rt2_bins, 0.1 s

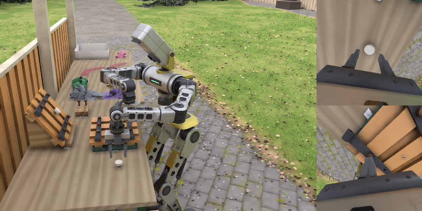R 373 123 117, 0 0 -100, 51 -86 0, 0. L 551 299 68, 0 0 -100, -88 48 0, 55. Base. Camera 1168 1409 818, -56 -74 -37, -80 61 1

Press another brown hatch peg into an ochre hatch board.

0 128 128 128 128 128 128 254 128 128 128 128 128 128 127 128 128 128
